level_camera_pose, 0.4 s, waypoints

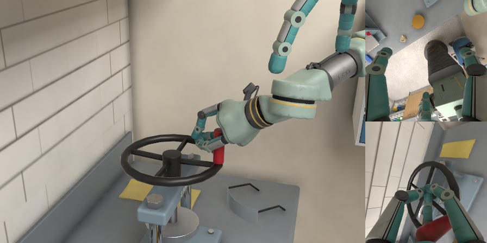R 35 403 864, -67 55 50, 44 83 -33, 0, tips 0 -5 145, 9 -1 147, 2 4 143. L 187 138 515, 0 100 0, 29 0 96, 142, tips 0 82 147, 71 -41 147, -71 -41 147. Camera 724, 0 39 92, 100 0 0
R509601466433555550544583467000t500500500i500500500m500500500 L547534379500600500529500596142t500500500i500500500m500500500

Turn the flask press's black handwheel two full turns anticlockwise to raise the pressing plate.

R502600493440547565532588465047t500527479i461484462m527479470
